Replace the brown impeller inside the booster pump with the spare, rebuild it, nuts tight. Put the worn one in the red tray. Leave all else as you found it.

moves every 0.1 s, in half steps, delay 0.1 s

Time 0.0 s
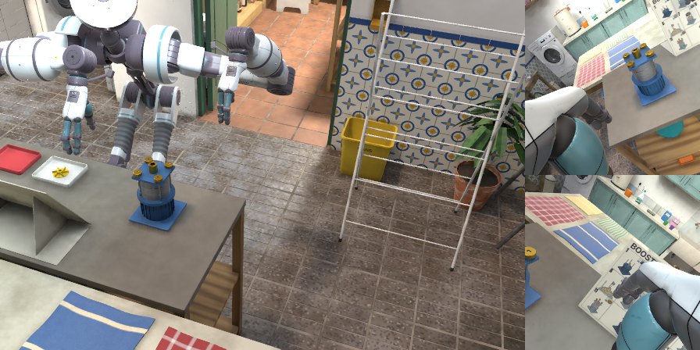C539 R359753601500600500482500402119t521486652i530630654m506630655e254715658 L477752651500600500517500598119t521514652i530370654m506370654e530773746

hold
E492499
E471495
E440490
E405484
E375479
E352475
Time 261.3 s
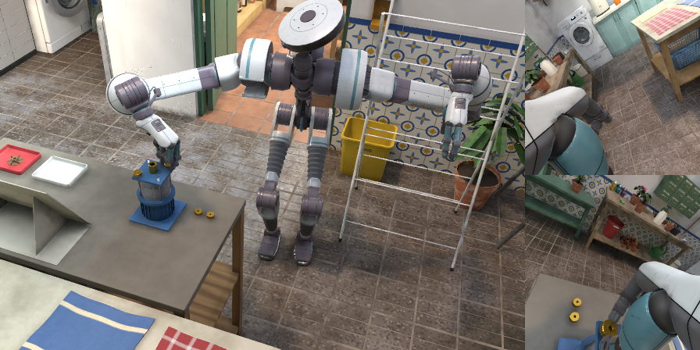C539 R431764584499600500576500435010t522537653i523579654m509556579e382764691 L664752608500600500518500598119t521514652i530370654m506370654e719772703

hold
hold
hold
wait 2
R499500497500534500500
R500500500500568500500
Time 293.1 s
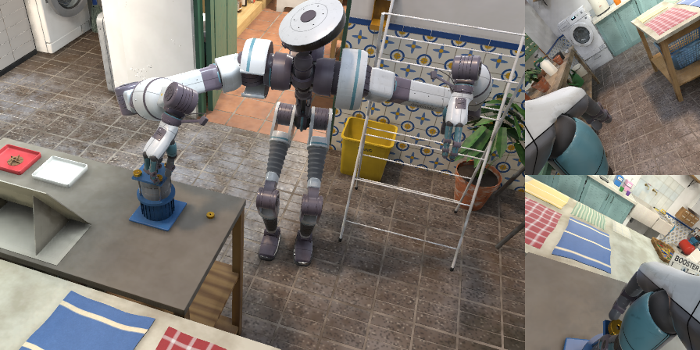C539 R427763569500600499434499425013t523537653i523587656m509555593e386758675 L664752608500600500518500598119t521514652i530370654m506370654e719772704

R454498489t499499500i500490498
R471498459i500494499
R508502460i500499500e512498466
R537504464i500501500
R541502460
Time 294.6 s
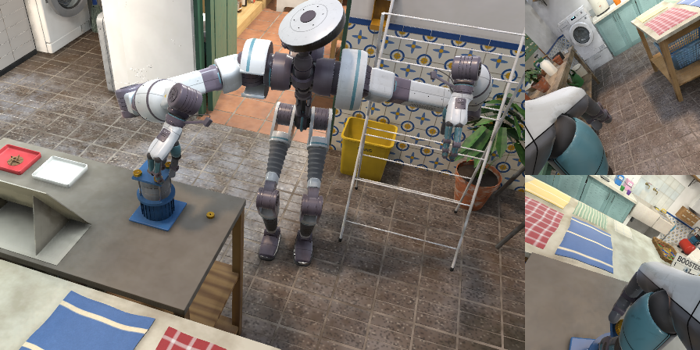C539 R432764567500600500434500425011t522536653i523580655m509555593e388759671 L664752608500600500518500598119t521514652i530370654m506370654e719772703

R460500514t500504499i500496499m500500499
R453500529t500509498i501491498m500499496
R456500541t501513497i501484496e478488556
R456498519m500500496
R463498480m500500496
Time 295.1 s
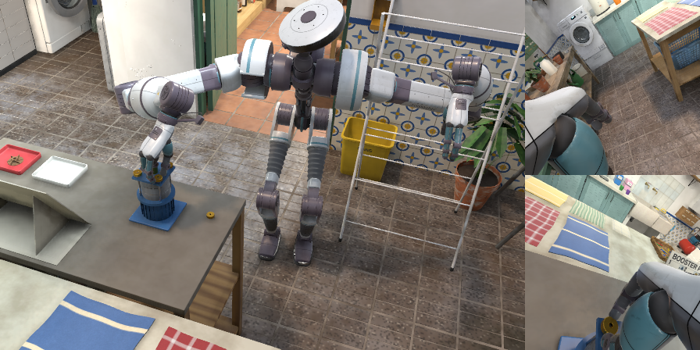C539 R424764571500600500434500425005t522543651i523584655m509554590e385758679 L664752607500600500518500598119t521514652i530370654m506370654e719772703

R493498459t499490503i499506502m500500503
R527502462t498488503m500500503
R540502462t502488503
R540506462t508491503m500501503
R545510488i500501500m500500502
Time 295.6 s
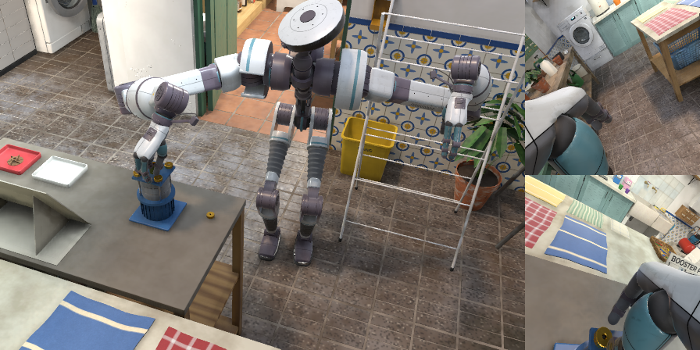C539 R423762566500600500434500425010t511536652i523578655m509554591e387758674 L664751608501600500519500598119t521514652i530370654m506370654e718772703

R544514523t512499502
R511508538t506501500e488496530
R474498536t501503499
R459496536t497503499
R461500539i499495499
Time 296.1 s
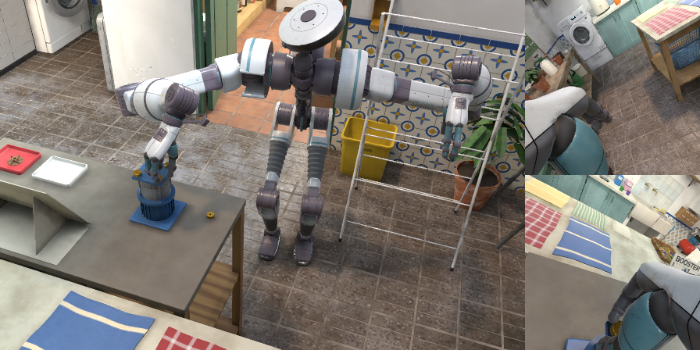C539 R428763568500600499434499425014t524535654i524583656m509554593e387758674 L664752608500600500518500598119t521514652i530370654m506370654e719771704

R459500512t498501500i500491498
R460498477i501490498
R490500460i500496499
R526502464i500501500
R541502464t502501500
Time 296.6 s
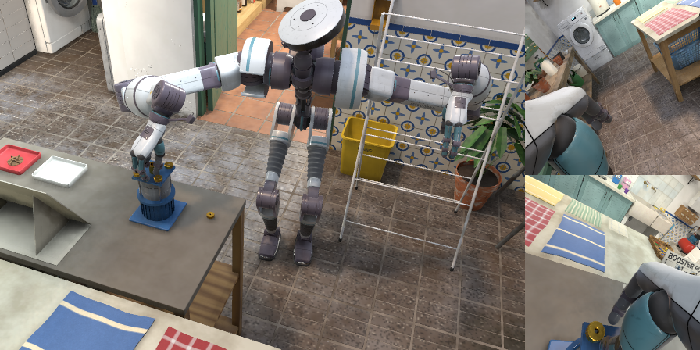C539 R419763568500600500434500425010t520536653i523577654m509554593e385758678 L664751608500600499518500598119t521514652i530370654m506370654e718772704

R540502462t509503500
R544504486t512507500e511498472
R542508518t514510499
R509504537t505505499
R473498538t499500500
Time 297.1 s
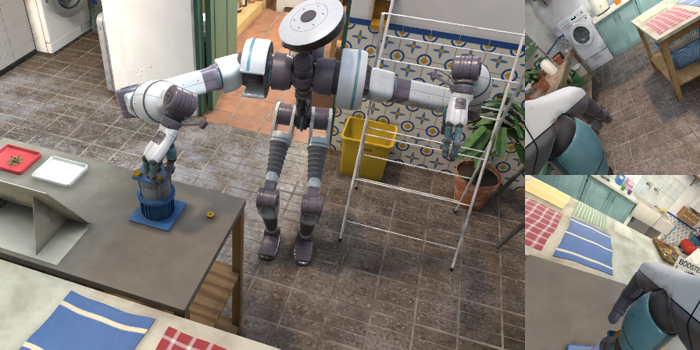C539 R430764564500600500434500425009t523537653i523579655m509554593e388758670 L664752608500600500518500598119t521514652i530370654m506370654e719772704

R460498538
R459500540
R456502514i499492499
R458500478t499499500i500489498
R490500460i500496499
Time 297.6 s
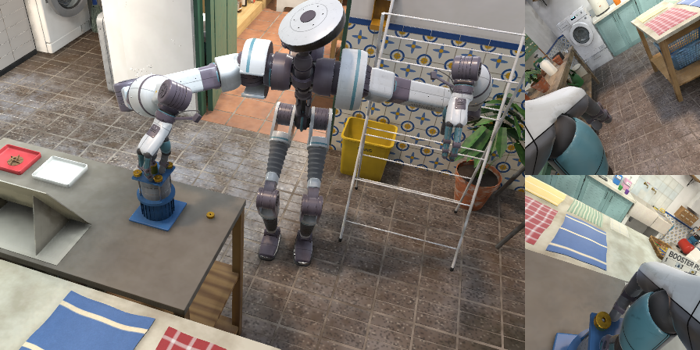C539 R422763572500600499434499425010t522538653i523581655m509554593e384758681 L664751608500600500519500598119t521514652i530370654m506370654e718772703

R527502462i500499500
R542500462i500502500e518500453
R540502462t509502501
R545506488i500501500
R546512520t514508500
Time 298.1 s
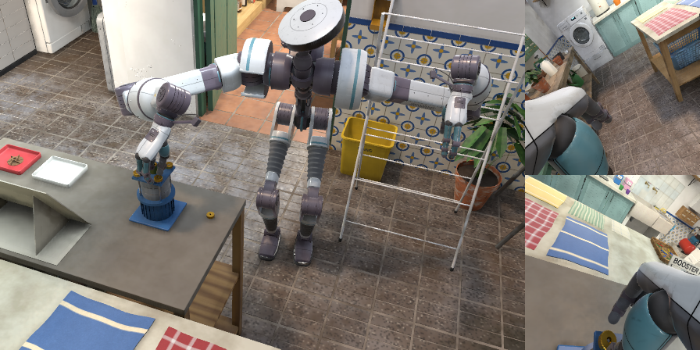C539 R424762564500600500434500425015t512531653i524579654m509554593e388758672 L664751609501600499519500598119t521514652i530370654m506370654e718772703

R511506536t506505499
R472496535t500501499
R458496538t497499500
R461500541
R460502514i499492499
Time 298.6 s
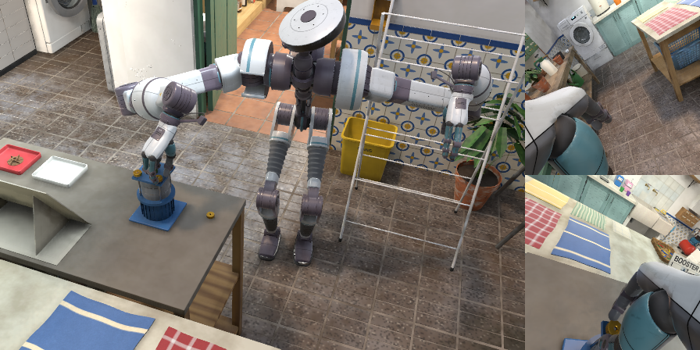C539 R426763569500600499434499425012t523538653i524586656m509554593e386759676 L665752608500600500518500598119t521514652i530370654m506370654e719772704

R460500477i500490498e501494498
R491500458i500496500
R524502467i499500500
R536504489i500501500
R528506502t509502500
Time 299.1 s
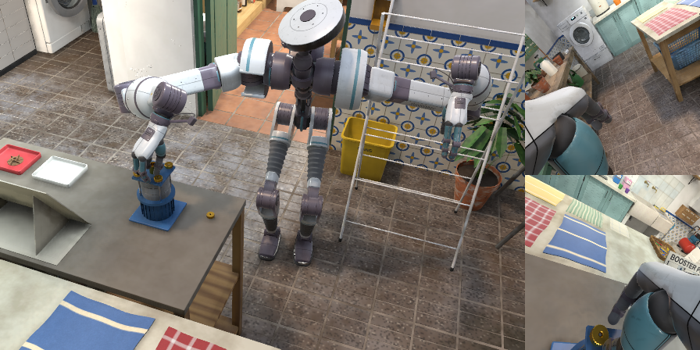C539 R421763567500600500434500425010t514536653i523578655m509554593e386758677 L664752608501600500519500598119t521514652i530370654m506370654e718772703

R516506503t511504500i500501500
R506504501t508505500
hold
Rt503505499
Rt501505499
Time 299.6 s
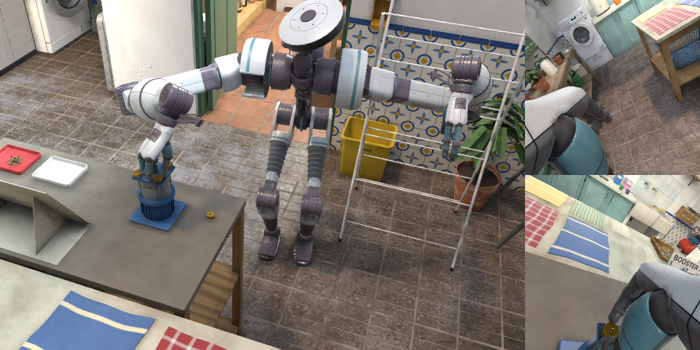C539 R425764567500600500434500425012t524535654i523580655m509554593e387759675 L664752608500600500518500598119t521514652i530370654m506370654e719772704

Rt499509498i501494499m500500499
Rt498514496i502487496m500500496
Rt499520494i503482494
Rm500500496
R498500499500510500500i502484495m500500496
R498500499500528500500m500500496e508492477
